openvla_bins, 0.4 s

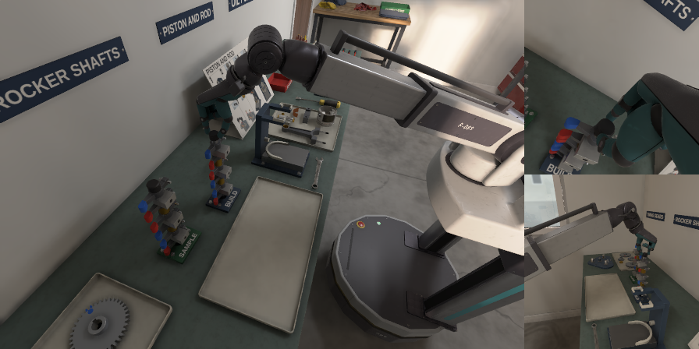R -121 -108 595, -9 78 62, -92 -31 24, 4, tips 15 29 121, 16 65 123, 7 32 70, -8 29 64, -17 31 57. Base. Camera 624, 4 -69 -72

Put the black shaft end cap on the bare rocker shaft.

128 132 133 128 128 128 0 128 128 128 128 128 128 128 128 128 127 128 127 128 128 128 128 128 128
